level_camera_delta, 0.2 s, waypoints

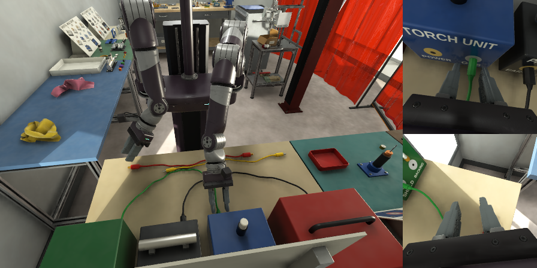R -278 539 468, -55 74 -39, -59 -1 81, 36. L 60 608 293, 9 72 -69, -99 0 -13, 36. Base. Camera 1538, 0 68 73, 100 0 0

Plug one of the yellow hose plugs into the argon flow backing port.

R500500501500500500500 L516480530500489501500 B500500500
